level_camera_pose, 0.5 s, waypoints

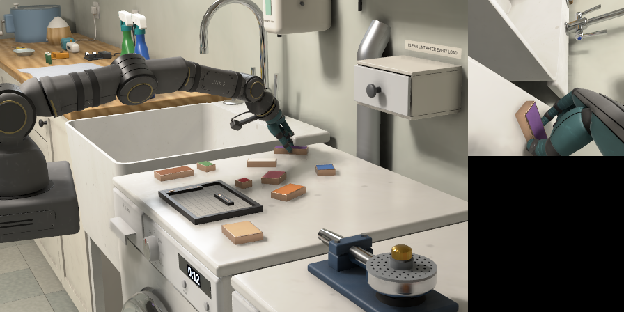R 123 507 1891, 49 87 -11, 22 0 97, 14, tips 13 18 104, 13 53 105, 5 36 60. Base. Camera 1373, -1 27 96, 100 4 0
R531627723549587489522500597014t500500500i500500500m500500500 B500500500

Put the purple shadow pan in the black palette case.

R526620715549587492516500599000t501511498i501490497m500500495
